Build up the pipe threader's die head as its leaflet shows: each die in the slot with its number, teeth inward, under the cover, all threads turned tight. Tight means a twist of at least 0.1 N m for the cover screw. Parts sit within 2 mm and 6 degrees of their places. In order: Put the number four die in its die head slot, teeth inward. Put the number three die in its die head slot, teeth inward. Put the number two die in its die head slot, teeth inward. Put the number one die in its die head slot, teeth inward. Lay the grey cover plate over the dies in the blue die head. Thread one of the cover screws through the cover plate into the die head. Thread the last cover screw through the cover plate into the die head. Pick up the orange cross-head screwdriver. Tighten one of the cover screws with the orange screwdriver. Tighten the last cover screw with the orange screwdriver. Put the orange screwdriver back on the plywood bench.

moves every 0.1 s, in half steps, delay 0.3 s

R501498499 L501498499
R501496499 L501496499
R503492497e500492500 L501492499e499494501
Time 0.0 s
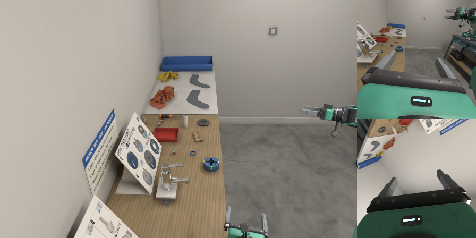C530 R644659536416507554447469421110e772696519 L552694415523506597597508477110e554746288

R503484497e499486501 L501486499e500486500
R501478499e499478501 L501478499e500480500
R501472499e500470500 L503470497e500474500
R501466499e500464500 L501464499e500466500
R503458497e500458500 L501458499e500460500
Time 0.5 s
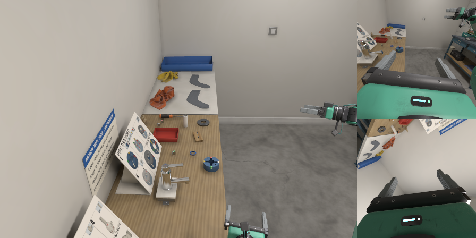C530 R644656536416507554447469421110e772694518 L552692415523506597597508477110e554744288

R503452497e500452500 L501452499e499456501
R501446499e500446497 L501448499e497454503
R501444499e500444494 L501446499e496454504
R501452499e500452497 L501450499e497458503
R503454497e501454499 L503454497e499458501
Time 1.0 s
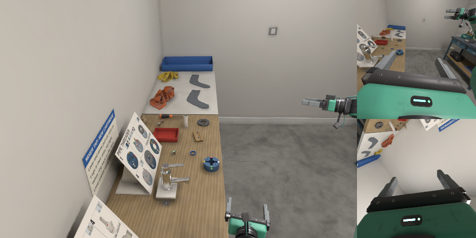C530 R644646536416507554447469421110e772684518 L552681415523506597597508477110e554734288

R504456499e500456500 L503458497e500460500
R503454500e500456500 L501456499e500458500
R501456499e499456501 L501456499e499458501
R501458499e499458501 L501458499e500460500
R503458497e500458500 L501456499e499460501
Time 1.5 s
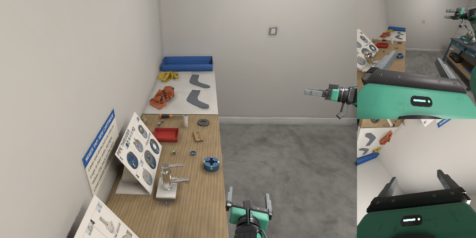C530 R644633536416507554447469421110e773671518 L552668415523506597597507477110e554722289

R503458497e500458500 L501456499e499460501
R501458499e500458500 L503458497e500460500
R501458499e499458501 L503460497e500462500
R501460499e500460500 L501460499e500462500
R503458497e500460500 L501460499e499460501
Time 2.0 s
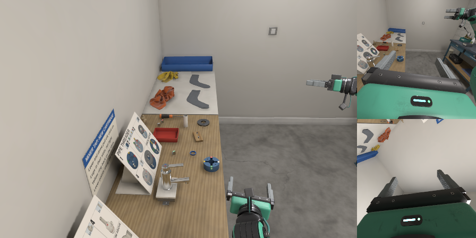C530 R644622536416507554447469421110e773660518 L552657415523506597597507477110e554711289

R503458497e500460500 L501460499e499462501
R503458497e500458500 L501458499e500462503
R501458499e500458500 L503458497e501460501
R501460499e500460500 L503458497e500460500
R503460500e500458500 L501458499e499462501
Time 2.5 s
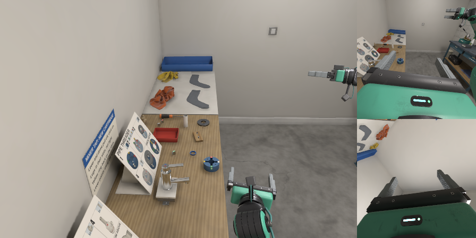C530 R644611536416507554447469421110e773649518 L552646415523507597597507477110e554700289

R504456499e501456499 L501456499e498460504
R503456497e500456500 L501458499e500458500
R503456497e500456500 L503456497e499458501
R501456499e499456501 L503458497e499460501
R501456499e500456500 L501456499e499460501
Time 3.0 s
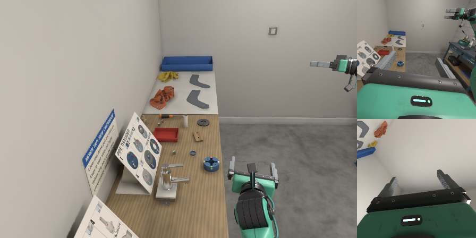C530 R644600536416507554447469421110e773638518 L552635415523506597597507477110e554689289

R501456499e500456500 L501456499e499458501
R503460497e500460500 L503458497e500462500
R503460497e500460500 L503460497e500462500
R503458497e500458500 L501460499e500462503
R503456497e500456500 L501458499e500460503
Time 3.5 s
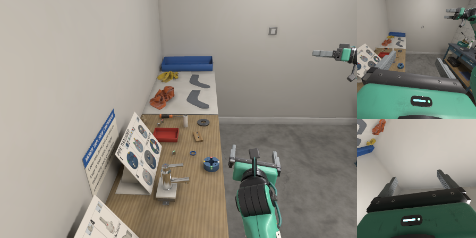C530 R644589536416507554447469421110e773627518 L552624415523506597597507477110e554678289

R501454499e500454500 L501454499e499458501
R501456499e500456500 L503456497e499458501
R503458497e500458500 L503458497e499460501
R503460497e500460500 L503460497e500462500
R503458497e500458500 L501458499e499462501
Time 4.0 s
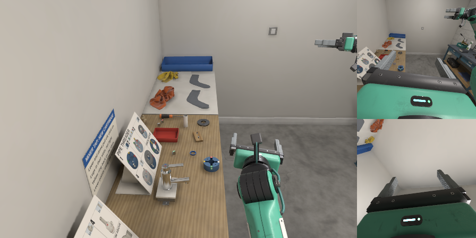C530 R643578536416507554447469421110e773616518 L552613415523506597597508477110e554667289

R504462499e499462501 L501460499e501462501
R503466500e498466504 L501466499e504462499
R501474499e497474505 L503474497e504470496
R503480497e497480503 L503480497e501480499
R503486497 L503486497e499490501
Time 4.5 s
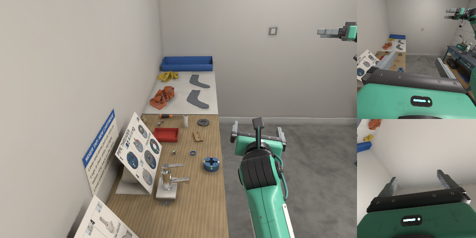C530 R644568536416507554447469421110e773605518 L552603415523506597597508477110e554656289

hold
hold
hold
R503498497 B500499501
B501495504
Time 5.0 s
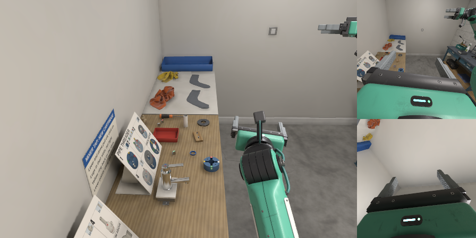C530 R644564536416507554447469421110e772602519 L552599415523506597597507477110e554651288

B503489509
B504484514
B505479518
B506474522
B508469527
B509464531
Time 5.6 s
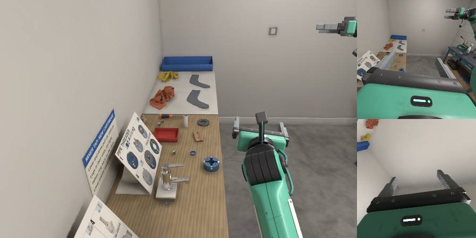C530 R641564538415507552448469420110e771601524 L553599415520506598598507479110e558651289

B510460535
L503498503 B511456538
B513452542
B514447545
B515444549
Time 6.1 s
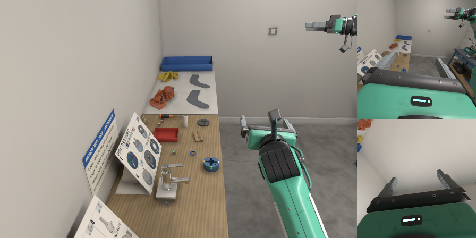C530 R633564550410507543457469415110e763601549 L557599418510506599599507489110e576651293

B516441551
B517438553
B518435557
B519433559
B519432559
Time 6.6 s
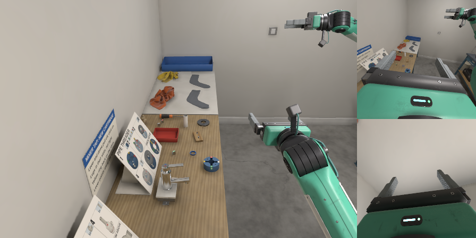C530 R616564567404507527472469409110e744601587 L564599424493506600600508506110e604651303

B520429561
B520429562
B520428563
B521427564
B521427564
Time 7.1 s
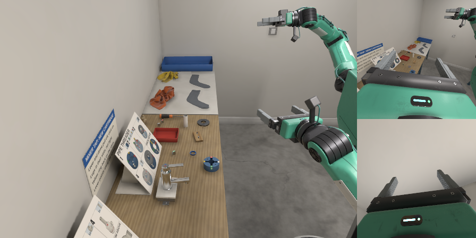C530 R590564583400507506493469405110e711601631 L571599432472506596596508528110e636651323

B521427563
B520428563
B520429562
B520430561
B519432560
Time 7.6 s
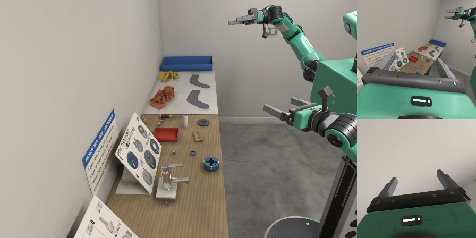C530 R560564594402507482515469406110e665601669 L576599443450506586586508550110e665651352

B518435557
B518436555
B517439552
B516442550
B514446547
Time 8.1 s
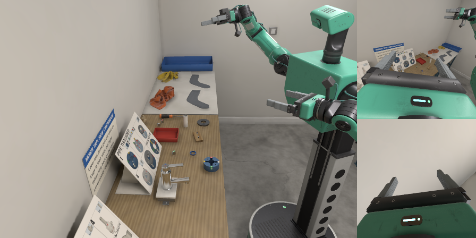C530 R529564597408507460536469412110e615601694 L579599454432507573573508568110e685651385

B513449545
B512453541
B511458536
B510463533
B509467529
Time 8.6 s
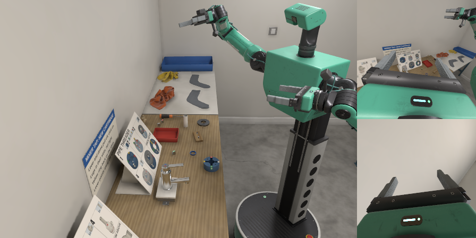C530 R503564595417507444551469420110e571601706 L579599463420507559560508580110e696651415

B507471525
B505476520
B504481516
B503487512
B502492507
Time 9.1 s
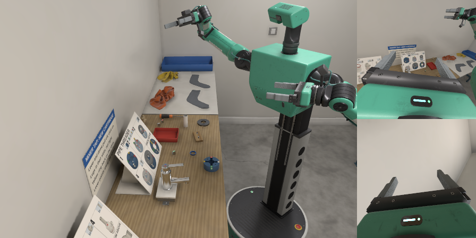C530 R487565591424507435560469426110e542601709 L577599468413507549550507586110e700651434

hold
hold
hold
hold
hold
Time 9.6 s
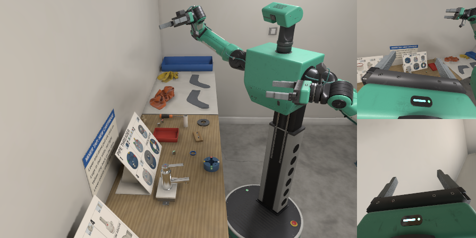C530 R482564590427507432563469429110e532601710 L577599470412507546547508588110e701651441

hold
hold
hold
hold
hold
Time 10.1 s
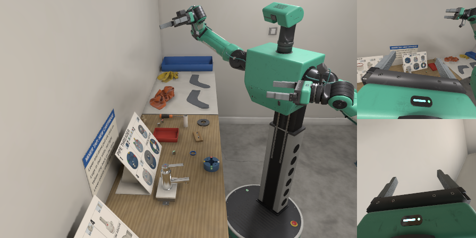C530 R483564589427507432563469429110e532601709 L578599470412506546547507588110e701651441

R497502503497500497500
R486512505496502490500
R470526508491504481500e500502500
R455540510485508471500e499502499
R442554513481510461500e496506498
R430572517478514450500e494508500
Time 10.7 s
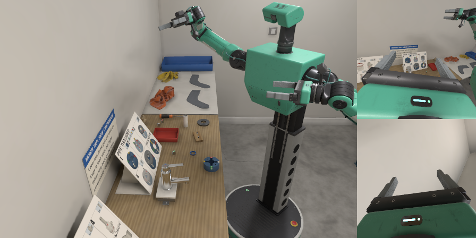C530 R481566589426509433561464429110e532602709 L578599470412506546547507588110e701651441

R419590523472518444500e494512500
R413610529468524437500e494512500
R410628537466528431500e493516498
R411644544465534427500e493516498
R415662551462542424500e490516495
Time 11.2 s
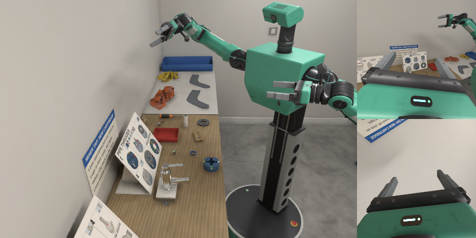C530 R462586593426527438529430435110e531605709 L578599470412506546547507588110e701651441

R423678560464550423500e490520498
R436690570465554424500e489524496
R450698579468560424500e489526496
R465704587469566426500e489530496
R482706594473570430500e490534498
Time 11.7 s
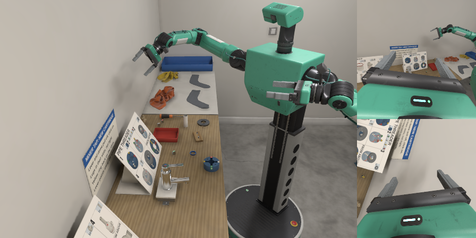C530 R438628606434556450454417467110e529610709 L577599470412507546547507588110e701651441

R498698598478572436500e490532498
R513692606482574441500e489532496
R527676607488572447500e493528498
R536662604493568453500e492528497
R543646603497566457500e492528497
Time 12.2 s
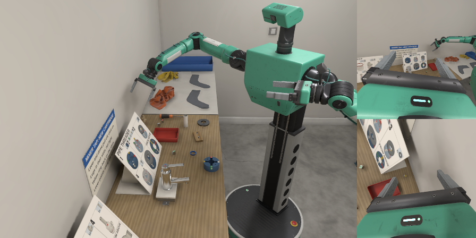C530 R432683631453582467413463531110e527616709 L577599470412507546547507588110e701651441

R546626598499562466500e493524498
R548608591502556472500e496520498
R546588582504548478500
R543570569504540480500
R535550555504530486500
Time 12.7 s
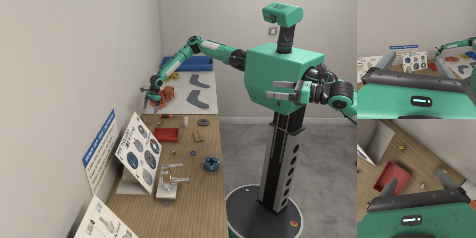C530 R442723658473595484440496580110e525622708 L577599470412507546547507588110e701651441

R526536538503522492500
R517520522503514495500
R509506510
R503498503
hold
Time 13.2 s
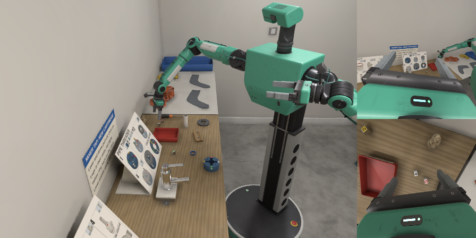C530 R451739673483598494467500594110e525625708 L577599470412507546547508588110e701651441

hold
hold
hold
R503496500
R506494500
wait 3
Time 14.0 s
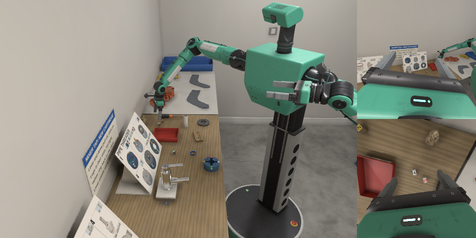C530 R451739674484599494468500595110e524625708 L577599470412507546547508588110e701651441

R500520500500500500460
R500540500500500500460
R501538499500500500460
R501520501499500501460
R503508503499500501467
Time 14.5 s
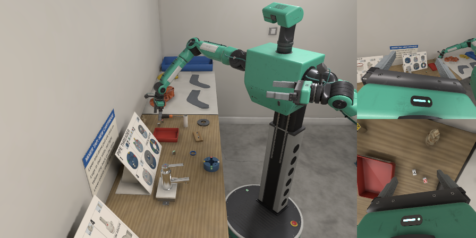C530 R452742674484599494468500595098e524626707 L578599470412506546547508588110e701651441

R504502502
hold
R501498499
hold
hold
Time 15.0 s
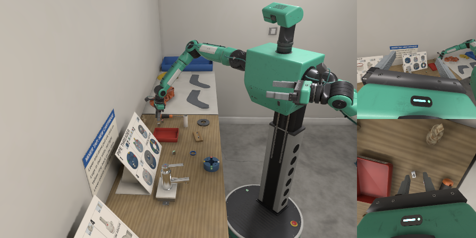C530 R451747674483598494468501595036e523630706 L577599470412507546547508588110e701651441

hold
hold
R507516493500500500490
R509534486
R509540486503500500500
R505530493
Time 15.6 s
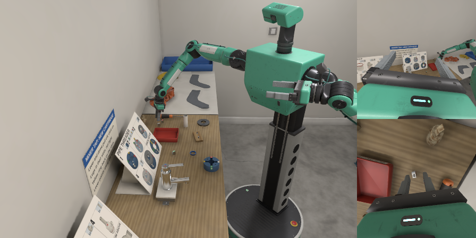C530 R451747674483598494468501595034e523630706 L577599470412507546547508588110e701651441

R504518499
hold
R503500500
hold
hold
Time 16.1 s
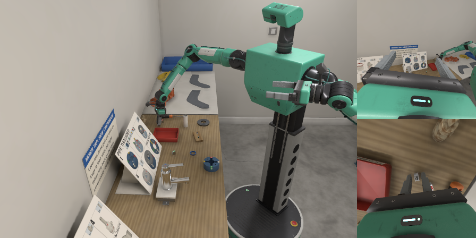C530 R453755671484599495468499595026e521636704 L577599470412507546547507588110e701651441

hold
R501496501500500500474
hold
hold
R503498500
R503480500
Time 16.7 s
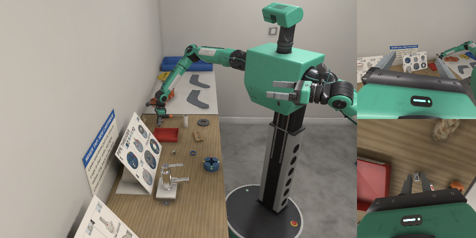C530 R453755671484599495468499595014e521636704 L577599470412507546547507588110e701651441

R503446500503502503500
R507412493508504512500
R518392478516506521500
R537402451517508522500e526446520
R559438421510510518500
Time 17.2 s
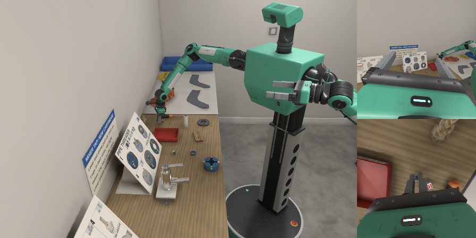C530 R453751672483598496468498595011e522632705 L577599470412507546547507588110e701651441

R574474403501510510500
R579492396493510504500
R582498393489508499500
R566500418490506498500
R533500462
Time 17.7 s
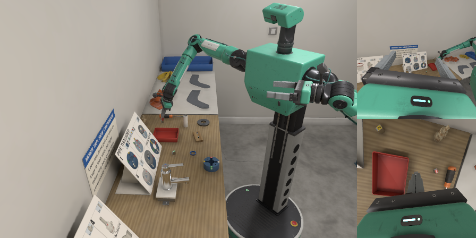C530 R464731656468594507477485596000e527621709 L578599470412506546547508588110e701651441

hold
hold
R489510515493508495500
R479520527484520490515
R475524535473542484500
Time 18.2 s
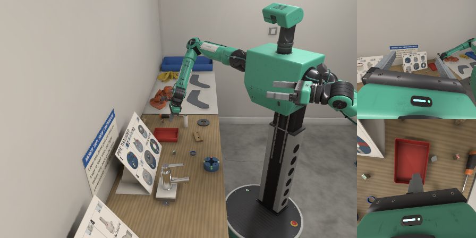C530 R476731640468595503481490598000e524626708 L578599470412506546547507588110e701651441

R475524535466562479519
R474524534466574479500
R475522532469578477505
R483520526469570468500
R487518519464560460500
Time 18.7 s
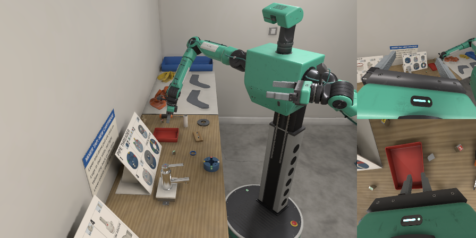C530 R471737646478597494510509599029e525624708 L577599470412507546547507588110e701651441

R492514512462548454500
R495508510460536452500
R497506505461532449500
R497506505459528445500
R494508505462524448500
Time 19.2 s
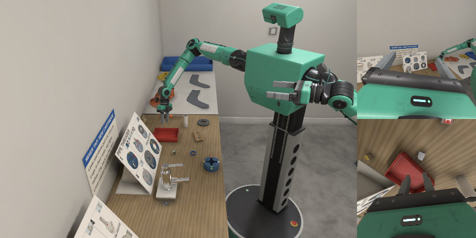C530 R466742653500596471568521570034e524628707 L577599470412507546547507588110e701651441

R493512507474518459500
R495516507486512472500
R501516504494506487500
R503512503
R503506500
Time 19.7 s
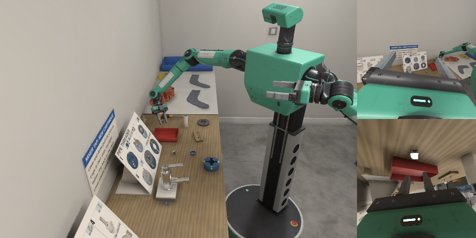C530 R464745655529574439589504546034e518644700 L577599470412507546547507588110e701651441

R503500500501500501500
hold
hold
hold
R498516507500506500500
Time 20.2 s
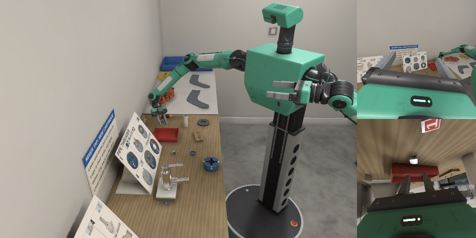C530 R464748655531570436590500544034e517649698 L577599470412507546547508588110e701651441

R495534515500514500500
R495542518500516500500
R495540515501516501500
R498534510501512501500
R500526506500506500500
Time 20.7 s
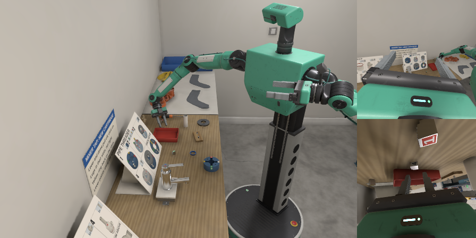C530 R463753657527571435593500538034e517651697 L577599470412507546547507588110e701651441

R501514501e506526495
R501516501
hold
hold
R499506501
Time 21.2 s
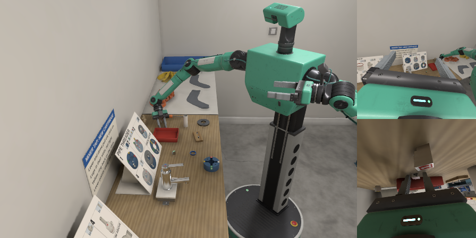C530 R462758659523570432595500532034e518658695 L578599470412506546547508588110e701651441

R499496501
R499494501
hold
R503494500
hold
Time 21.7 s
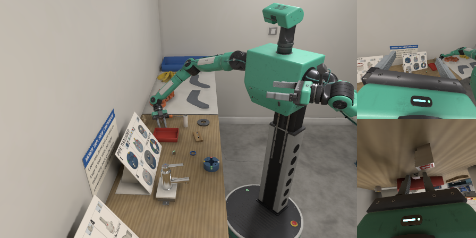C530 R462758659523570433595500531034e518657696 L577599470412507546547507588110e701651441

R503496500
hold
R501498501500500500466
hold
R503498500
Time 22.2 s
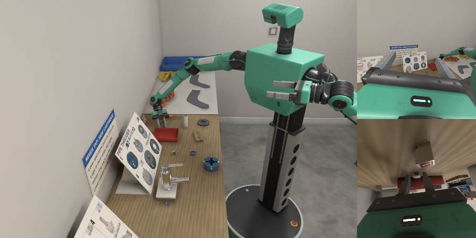C530 R462758659522571433595500531034e519656697 L578599470412507546547508588110e701651441

hold
R503480497500500503500
R504448496502500506500
R510430484507494517500
R525432459515486535500
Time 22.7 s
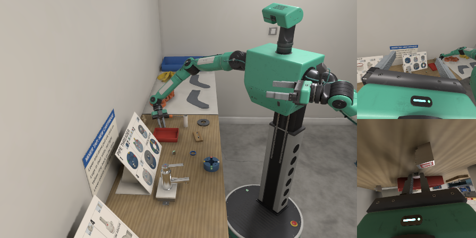C530 R462758659522571433595500532019e519656697 L577599470412507546547508588110e701651441

R536446441520482547500
R536466441520482544500
R530486447519484539500
R526498453518484535500
R524500455519484534500
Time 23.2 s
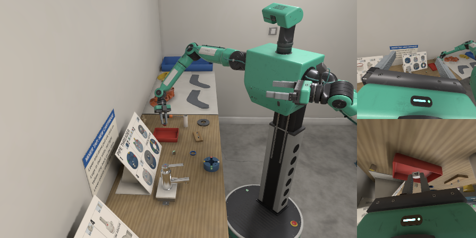C530 R466743650507583444589520542019e522634706 L578599470412506546547508588110e701651441

R524498458518484532500
R521496463517486528500
R520498469517486525500
R518500468518488524500
R517500471518488524500
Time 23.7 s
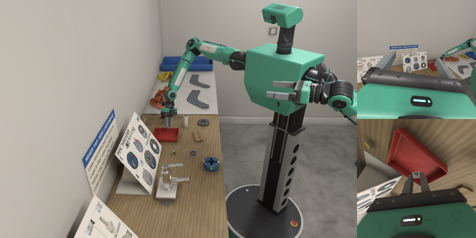C530 R472743638487590459572537559019e524626707 L577599470412507546547508588110e701651441

R515498471518488524500
R521498463522484528500
R530498447535478536500
R535496434543474545500
R537498422551472548500
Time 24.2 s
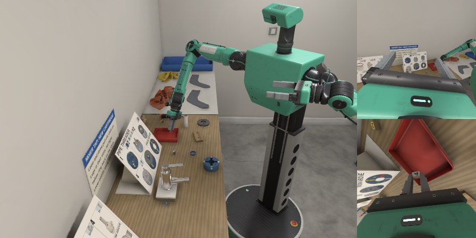C530 R477743629472592472556539573019e523629707 L577599470412507546547507588110e701651441

R544502411558470550500
R543518416557474543500
R537542433549480534500
R525554459531488520500
R514550482514494509500
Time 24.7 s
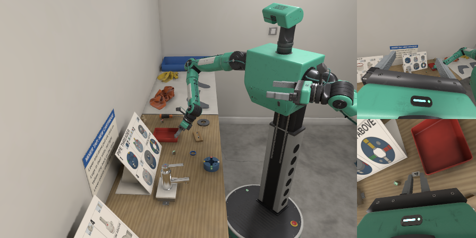C530 R487743609440580499522517596019e520658697 L578599470412507546547508588110e701651441

R506534500
R503516503
hold
hold
hold
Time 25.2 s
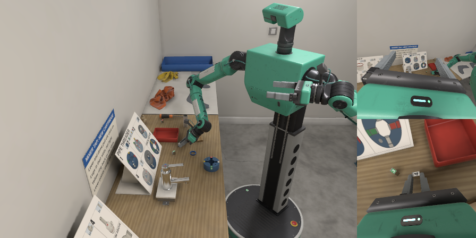C530 R491755601430571509513500599019e522682683 L578599470412506546547507588110e701651441

hold
R501500504
R500500506
hold
hold
hold
